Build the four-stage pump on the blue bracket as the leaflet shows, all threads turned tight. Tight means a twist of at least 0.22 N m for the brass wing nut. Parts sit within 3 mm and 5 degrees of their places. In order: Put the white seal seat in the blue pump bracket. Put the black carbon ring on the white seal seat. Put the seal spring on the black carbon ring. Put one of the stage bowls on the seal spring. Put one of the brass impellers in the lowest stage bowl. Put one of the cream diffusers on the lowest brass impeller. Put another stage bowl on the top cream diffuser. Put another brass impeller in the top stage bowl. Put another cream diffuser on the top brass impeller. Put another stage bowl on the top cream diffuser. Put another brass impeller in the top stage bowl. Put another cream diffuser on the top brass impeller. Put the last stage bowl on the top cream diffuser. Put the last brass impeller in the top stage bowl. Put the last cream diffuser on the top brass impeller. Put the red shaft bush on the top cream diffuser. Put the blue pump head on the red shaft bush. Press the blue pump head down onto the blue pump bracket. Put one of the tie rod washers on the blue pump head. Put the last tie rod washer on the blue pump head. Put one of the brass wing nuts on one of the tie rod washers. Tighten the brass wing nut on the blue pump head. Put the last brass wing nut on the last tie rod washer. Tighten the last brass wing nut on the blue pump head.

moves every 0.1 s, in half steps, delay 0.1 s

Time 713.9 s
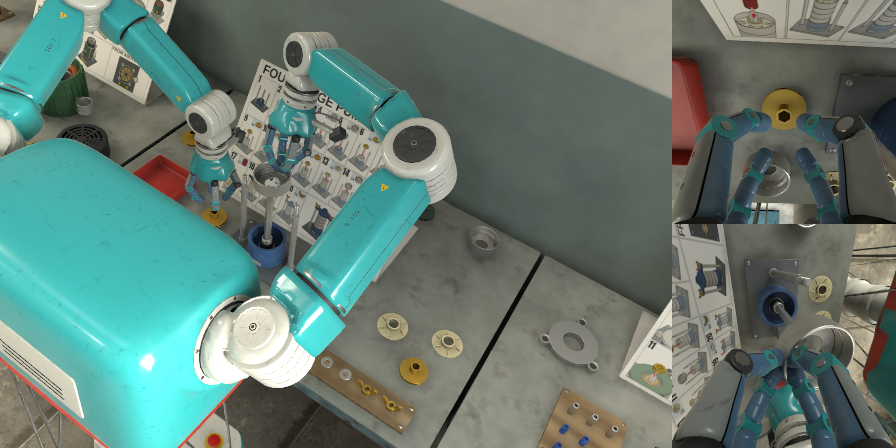C547 R503687464486597480403483482005t500491623i508500623m500509623r491500623e549634414 L468728480500600500597500525033t500523623i523500623m500477623r477500623e411640507

R498520499495500509500i490499494m498491495r512499493
R500534500495500507500i490499494m498491495r512499493
R500548500i490499495m498491495r512499493
R499566497i490499495m498491495r512499493e508528507
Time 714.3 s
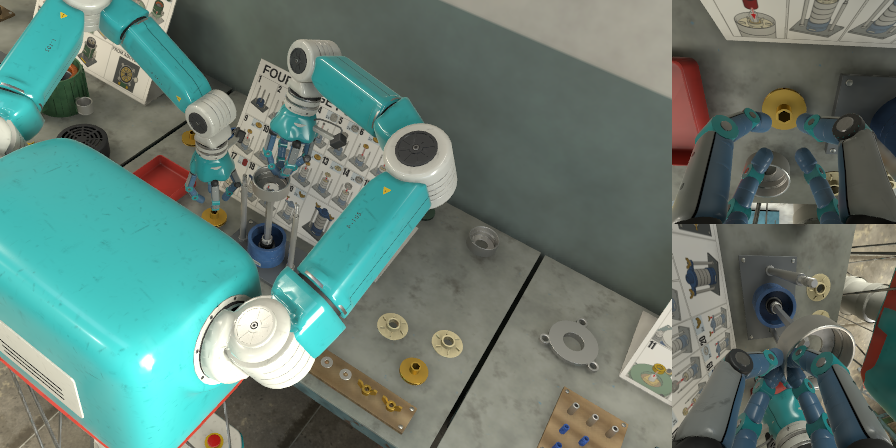C547 R503692464482596477404478482005t500491623i508500623m500509623r491500623e550638415 L468728480500600500597500525033t500523623i523500623m500477623r477500623e411640507

R499582497i490499495m498491495r512499493e507534511
R499588497i490499494m498491495r512499493e509542512
R499584497i490499494m498491495r512499493e509544510
R499572497i490499494m498491495r512499493e505540510
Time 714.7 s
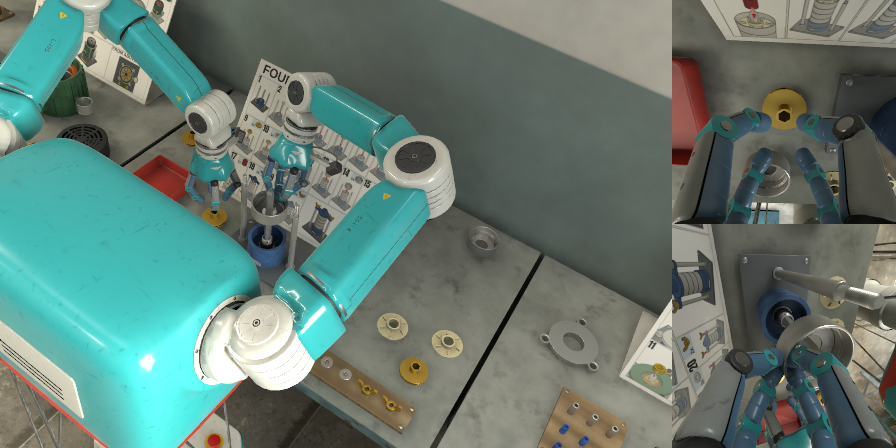C547 R503711464482596477404478482005t500491623i508500623m500509623r491500623e552648418 L468728480500600500597500525033t500523623i523500623m500477623r477500623e411640507

R498558499i490499495m498491495r512499493e501530509
R498540499i490498495m498491495r512499493
R500526500i490498495m498491495r512499493
R501512498i490498494m498491495r512498493
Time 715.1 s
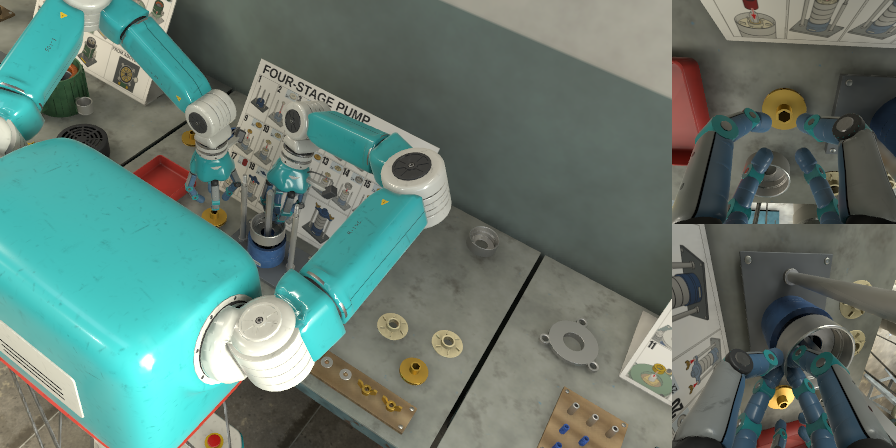C547 R503723464482596477404478482004t500491623i508500624m500509623r491500623e552652419 L468728480500600500597500525033t500523623i523500623m500477623r477500623e411640507

Ri490498494m498491495r512498493
Ri490498494m498491495r512498493
Ri490498495m498491495r512498493
R499498497t500505498i493499496m498493496r509499495 L499500497
Rt500502500i497500499m499498499r503500499 L500520500500494500500
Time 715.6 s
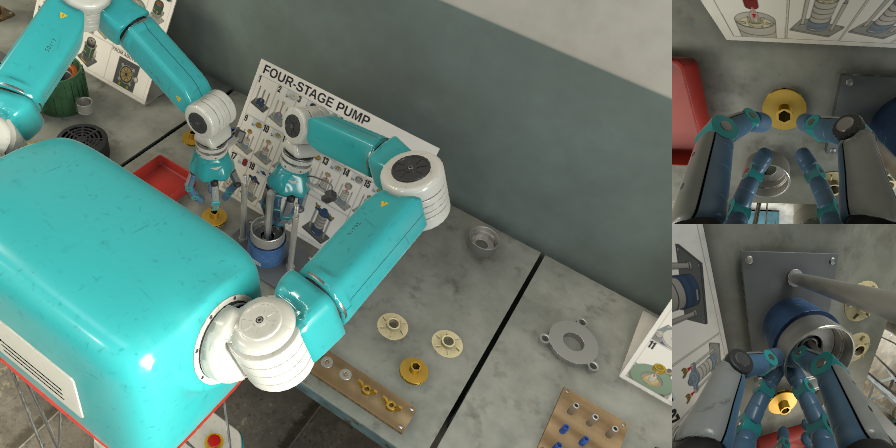C547 R503724464482596477404478482004t500491623i508500623m500509623r491500623e552653419 L468728480500600500597500525033t500523623i523500623m500477623r477500623e411640507

Rt500499500i501500500m500501500r499500500 L500540500500488500500
R498498499t500498500i502500500m500502500r498500500 L500542500500490500500
Rt500497500i503500500m500503500r497500500 L500534500t500496500i495500500m500504500r504500500
Rt500496500i504500500m500504500r496500500 L500524500t500491500i491500500m500509500r509500500
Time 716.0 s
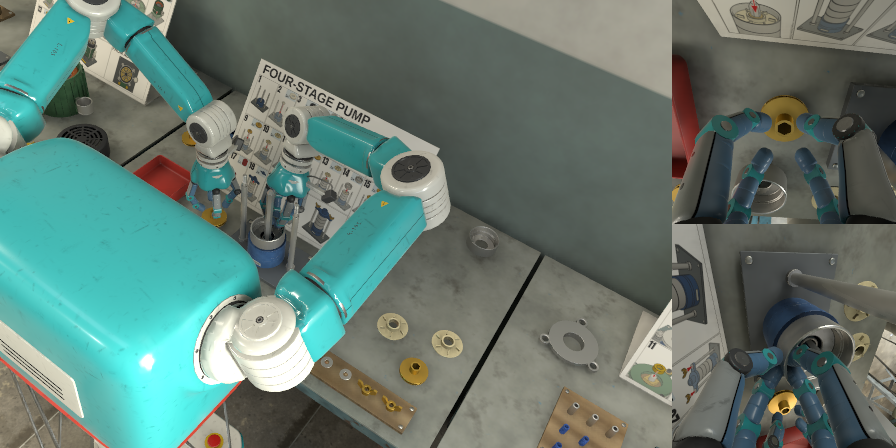C547 R503724464482596477404478482008t500489623i510500624m500511623r489500623e552653419 L469736480500600500595500530033t500523623i523500623m500477623r477500623e414645508

Rt500493499i508500499m500507499r494500499 L498514499t500496499i494500498m500506498r506500498e507504498
Rt500495500m500507500r495500500 L499506497t500498500i497500500m500503500r503500500
Rt500498500i504500500m500506500r497500500 Lt500498500i499500500m500501500r501500500
Rm500502500 Lt500496498i495500498m500505498r505500498
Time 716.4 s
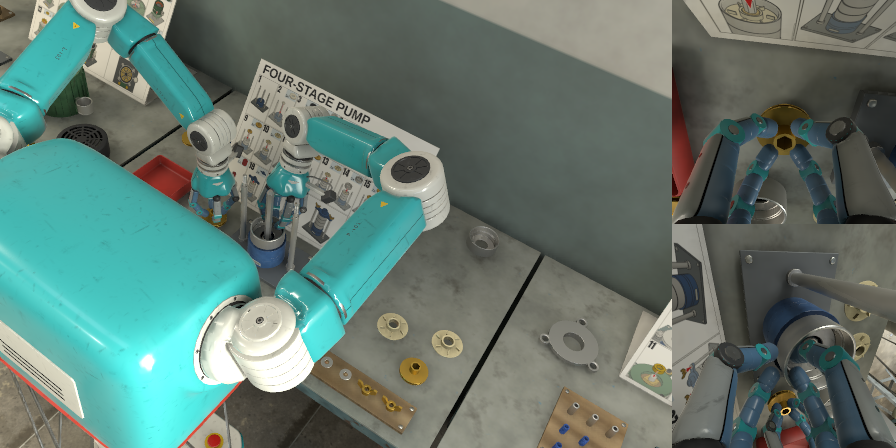C547 R503725464482596477404478482020t500483623i515500623m500516623r484500623e552654419 L469739480500600500595500530021t500518623i516500622m500483622r483500622e415646508

Rm500499500 L498498499t500497500i497500500m500502500r502500500
Li498500499m500502499r502500499
Lt500496499i494500498m500505498r506500498
R499492497 L500494500t500496498i493500497m500506497r507500497
